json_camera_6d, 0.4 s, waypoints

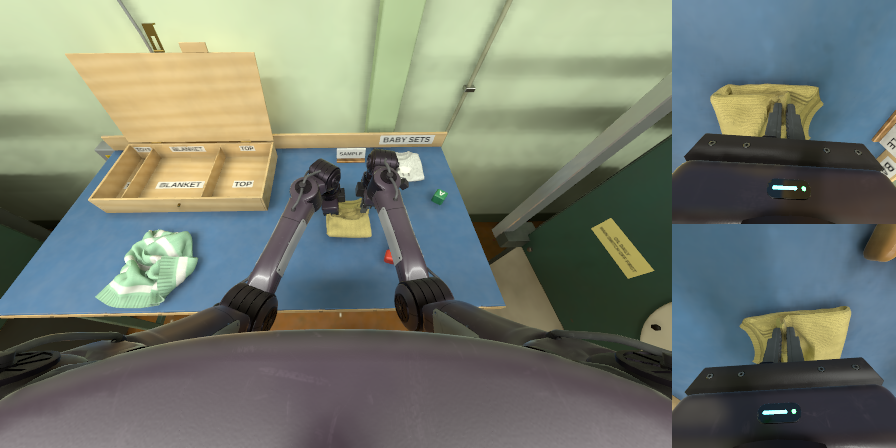R 95 -55 773, -13 52 85, 1 85 -52, 7. L -8 -50 770, 10 36 93, -2 -93 37, 7. Base. Head 0 57. Camera 665, 0 -54 -84
{"right": {"position": [0.095, -0.055, 0.773], "rotation": [0.991, 0.062, 0.118, 0.008, 0.854, -0.520], "gripper": 0.007}, "left": {"position": [-0.008, -0.050, 0.770], "rotation": [-0.995, 0.059, 0.086, -0.023, -0.929, 0.369], "gripper": 0.007}, "base": [0.000, 0.000, 0.000], "head": [-0.001, 1.000]}

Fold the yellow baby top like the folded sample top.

{"right": {"position": [0.095, -0.050, 0.781], "rotation": [0.991, 0.064, 0.117, 0.008, 0.845, -0.534], "gripper": 0.007}, "left": {"position": [-0.008, -0.046, 0.778], "rotation": [-0.995, 0.060, 0.081, -0.024, -0.922, 0.386], "gripper": 0.007}, "base": [0.000, 0.000, 0.000], "head": [0.000, 1.000]}
